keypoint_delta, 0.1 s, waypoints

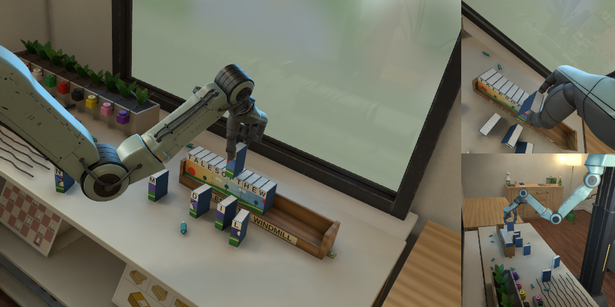R 100 613 1044, -2 100 1, 53 1 85, 33, tips 19 21 149, 20 93 150, 8 54 75, -14 52 67. Base. Camera 1591, 6 52 85, 99 -12 0

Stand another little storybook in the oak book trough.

R553501482511500513493500488t501512498i501488498m500500500r500499500 B500500500
